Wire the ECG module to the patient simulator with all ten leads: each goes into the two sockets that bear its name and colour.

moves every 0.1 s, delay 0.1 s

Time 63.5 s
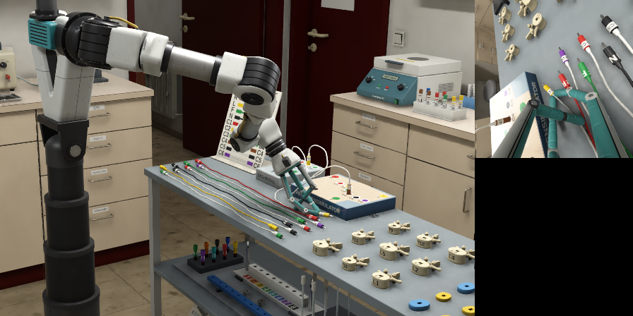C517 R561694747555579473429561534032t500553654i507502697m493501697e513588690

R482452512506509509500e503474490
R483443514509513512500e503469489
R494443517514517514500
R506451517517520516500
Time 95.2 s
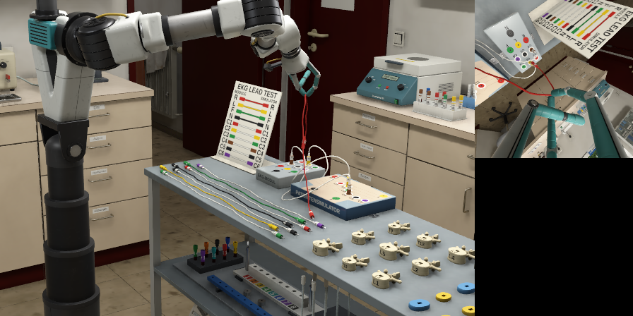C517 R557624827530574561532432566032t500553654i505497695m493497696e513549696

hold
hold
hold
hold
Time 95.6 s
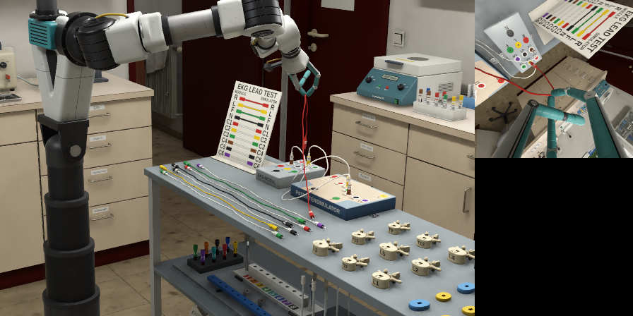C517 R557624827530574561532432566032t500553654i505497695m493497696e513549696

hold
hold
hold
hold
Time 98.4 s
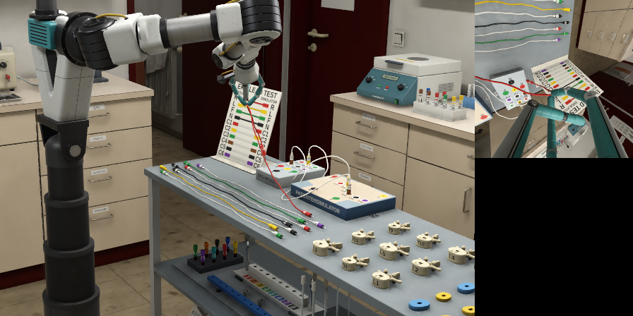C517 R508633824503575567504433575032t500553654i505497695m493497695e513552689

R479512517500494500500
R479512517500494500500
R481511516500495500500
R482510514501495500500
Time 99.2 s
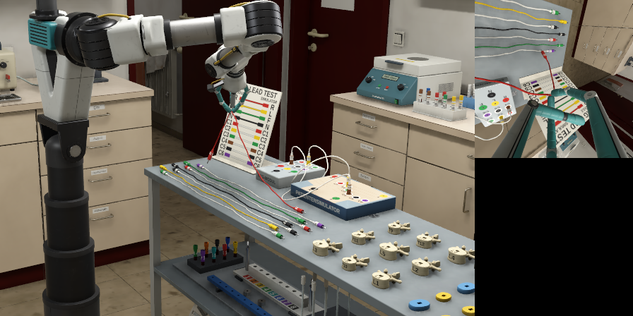C517 R497640833495575566495433575032t500553654i505497695m493497695e514555700

hold
R498499500
hold
hold
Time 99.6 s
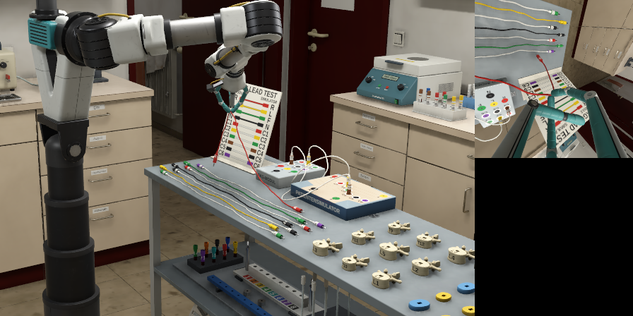C517 R497640834495575566495433575032t500553654i505497695m493497695e514555700

hold
hold
hold
hold
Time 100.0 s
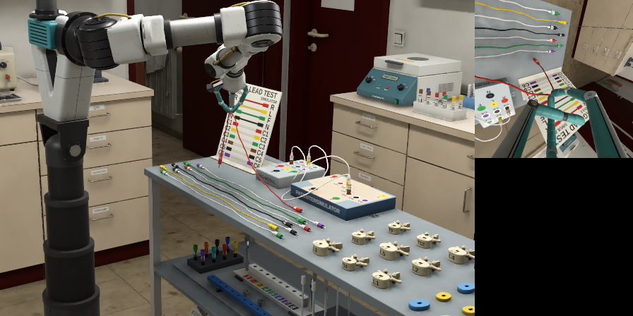C517 R497640834495575566495433574032t500553654i505497695m493497695e514555700

hold
hold
hold
hold
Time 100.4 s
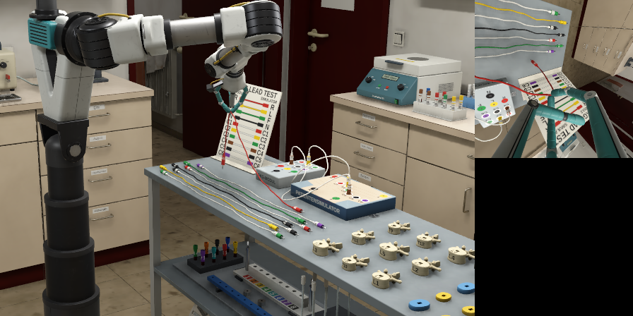C517 R497640834495575566495433575032t500553654i505497695m493497695e514555700

hold
hold
hold
hold
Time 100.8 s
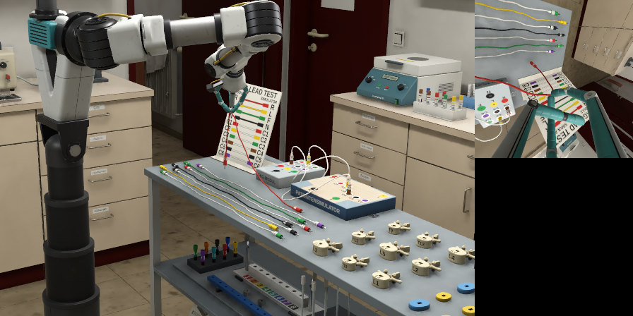C517 R497640834495575566495433575032t500553654i505497695m493497695e514555700

hold
hold
hold
hold
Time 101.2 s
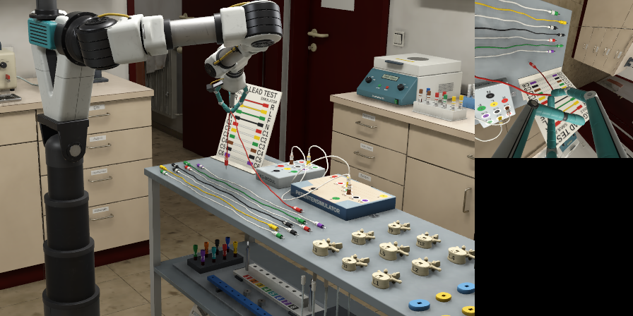C517 R497640834495575566495433575032t500553654i505497695m493497695e514555700

hold
hold
hold
hold
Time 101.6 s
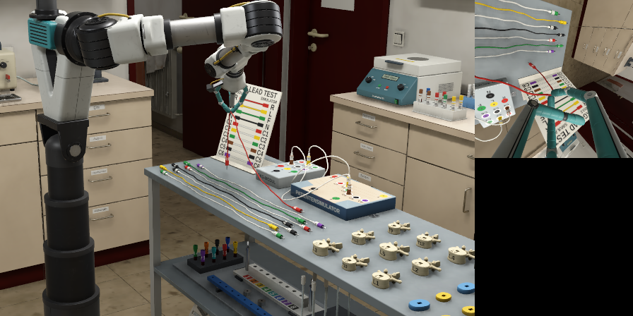C517 R497640834495575566495433575032t500553654i505497695m493497695e514555700

hold
R500505500
R501511498501500499500
R504515495
R507514491
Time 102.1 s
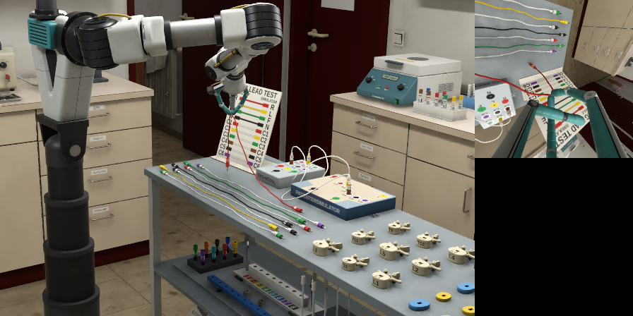C517 R498643833495574567495433574032t500553654i505497695m493497695e515557700

R510510485
R512507480
R514505477
R515506476
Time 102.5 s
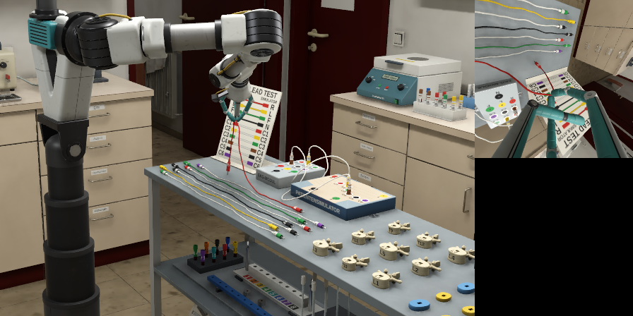C517 R503647827496574567495433574032t500553654i505497695m493497695e515560693

R516509475
R516511474e498504473
R516513474e497508476
R516515474e497511474
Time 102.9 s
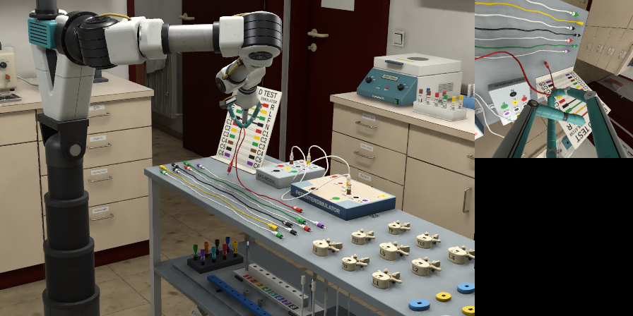C517 R509650818496574567495433574032t500553654i505497695m493497695e514562684

R516518476e496515476
R515519477e496514480
R514522478
R512522480
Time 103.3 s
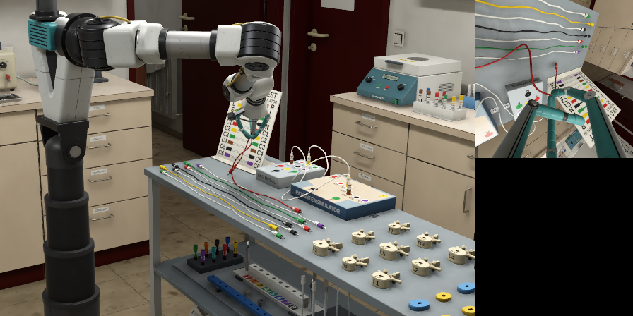C517 R515658809496574567495433574032t500553654i505497695m493497695e513567677

R511526481e497514488
R510527482e497517489
R510527484e498514493
R508526487e498512495
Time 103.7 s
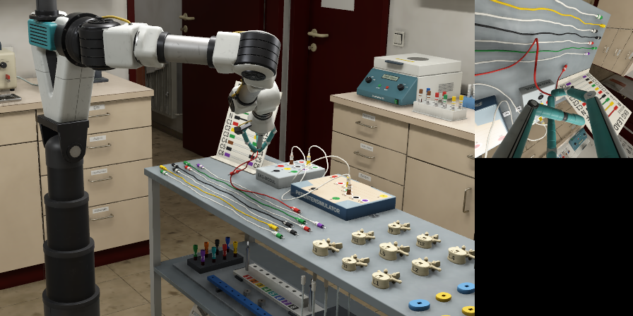C517 R520667803495574567495433574032t500553654i505497695m493497695e512572673

R506527490
R505526492
R504527493
R503525494
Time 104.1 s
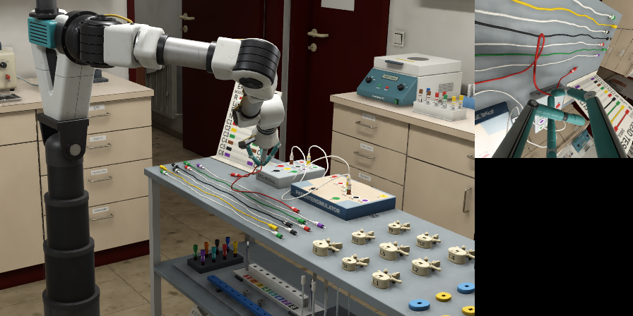C517 R522677799496574567495433574032t500553654i505497695m493497695e511576673

R502521495
R501515496
R499508498
hold
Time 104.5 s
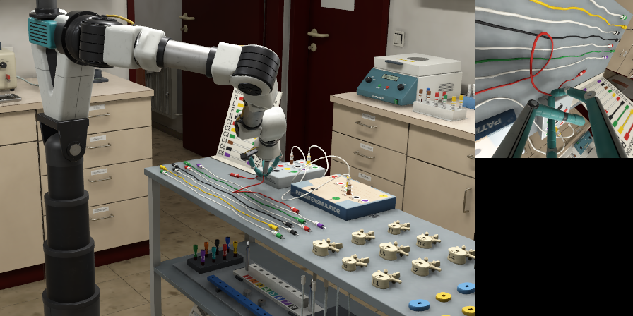C517 R524684798495574567495433574032t500553654i505497695m493497695e511580674

R498500500
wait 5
R497500501
hold
hold
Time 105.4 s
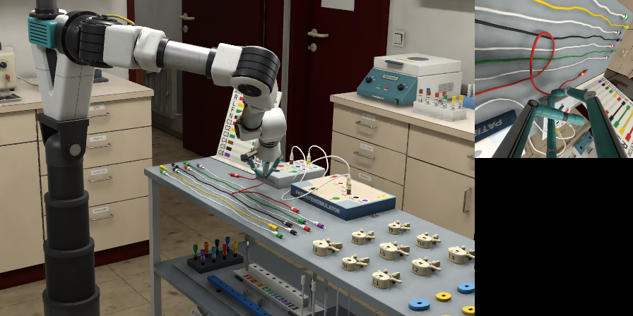C517 R524684798496574567495433574032t500553654i505497695m493497695e511580674

hold
R498498500i506510505m495510504
hold
hold
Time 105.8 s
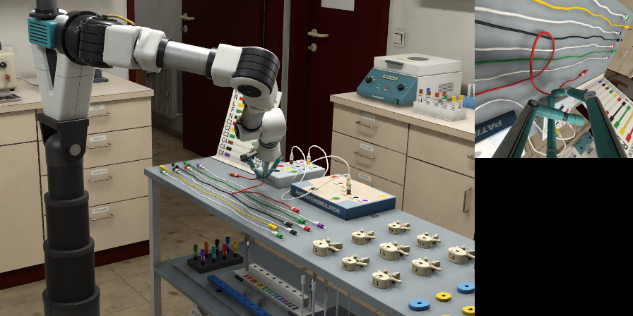C517 R523684798496574567495433574033t500553654i507502697m492502698e511580674

Rm498502501
hold
hold
hold
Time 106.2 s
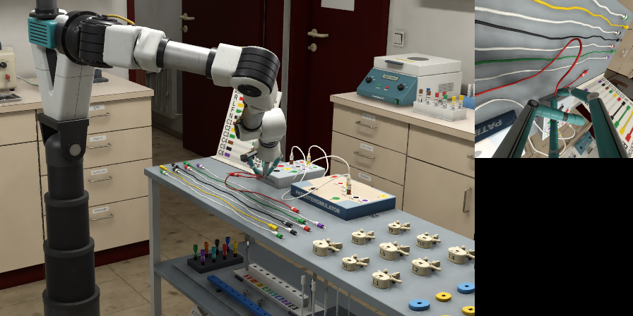C517 R523684798496574567495433574040t500553654i511506700m489506699e511580674

hold
hold
R493497503
R488494505
R485491507
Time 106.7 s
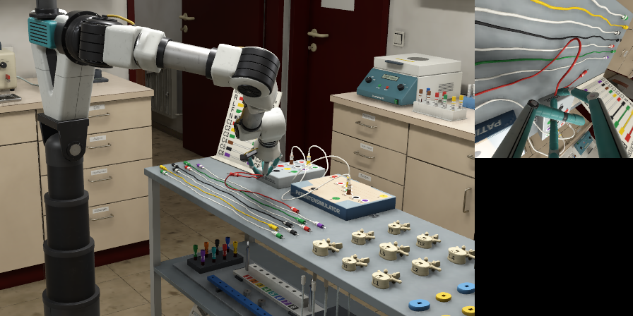C517 R522683798496574567495433574040t500553654i511506700m489506699e511581673

R484490508500499500500
R483489511
R482488513
R481486518
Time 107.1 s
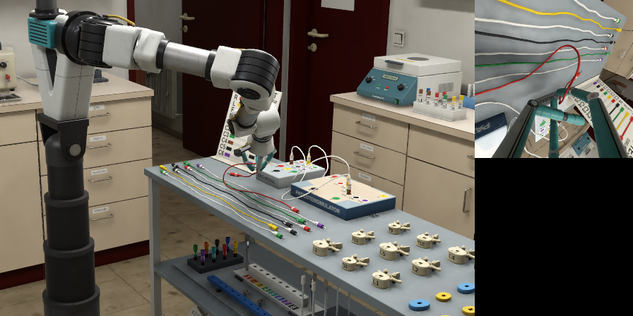C517 R517680802495574567494433574040t500553654i511506700m489506699e511582673

R480483521
R480482522
R481483521
R485486517
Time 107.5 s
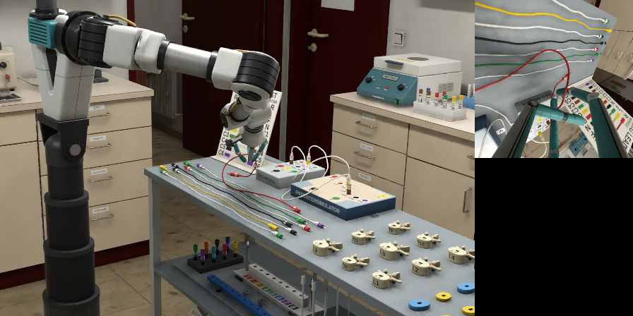C517 R511674809495574567495433574040t500553654i511506700m489506699e512583677

R488490513
R493493508
hold
R498498501
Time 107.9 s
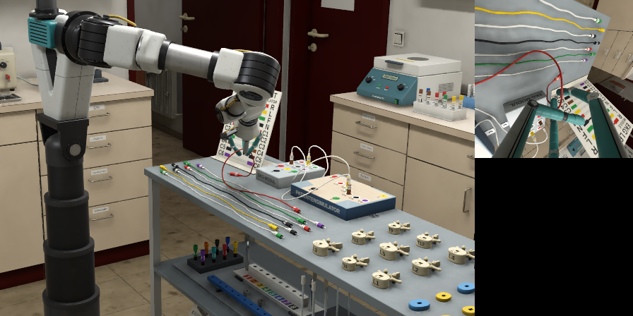C517 R508672813495574567495433574040t500553654i511506700m489506699e512583679

hold
hold
R499503495
R499506489
R500511483
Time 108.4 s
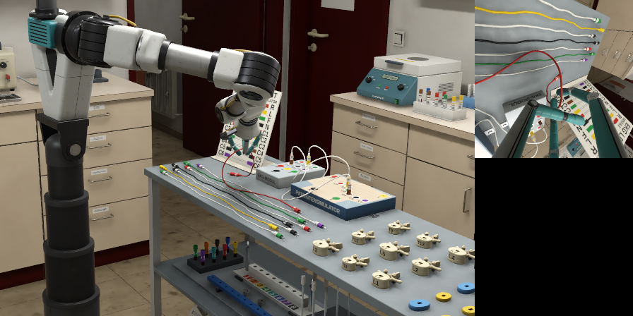C517 R508672812495574567495433574040t500553654i511506700m489506699e512584678

R500513479500501500500
R501515476
R501516476
R501516478
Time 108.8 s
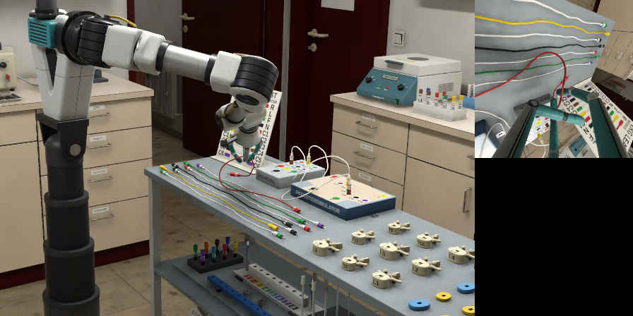C517 R509677804496574567495433574040t500553654i511506700m489506699e510586672

R500516482
R501516484
R501516485
R501516485
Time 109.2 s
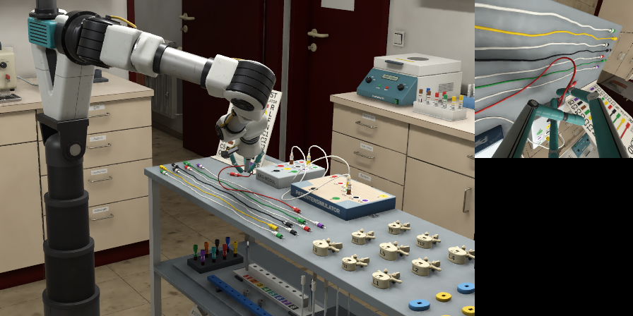C517 R510683798495574567495433574040t500553654i511506700m489506699e508588667

R500516485
R500513487
R500511490
hold
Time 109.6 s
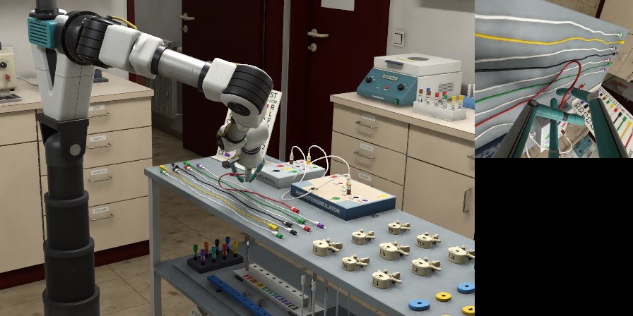C517 R510689793495574567495433574040t500553654i511506700m489506699e507590665

R499502498
hold
hold
Ri508505500m491505500
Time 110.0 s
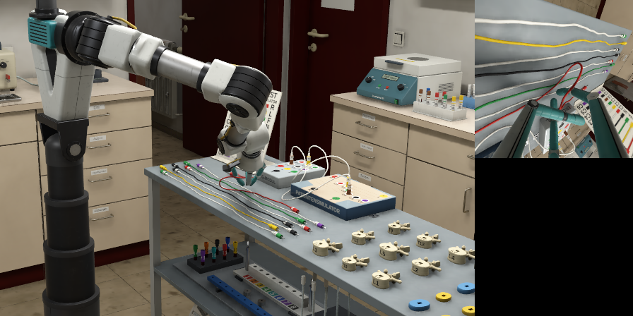C517 R511690792495574567495433574040t500553654i511506700m489506699e506590664

Ri510506501m489506501
Ri510506501m489506501
Ri511506501m488507501
Ri511506500m489507500
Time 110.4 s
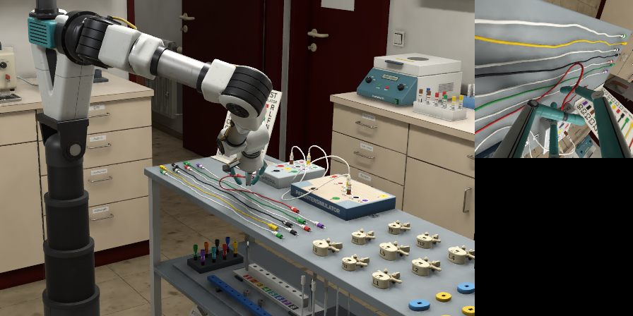C517 R511690792495574567495433574057t500553654i522513701m477513700e506590664

Ri510506500m489507500
Ri510506499m489506499
Ri511506499m489506499
Ri511506499m491505499
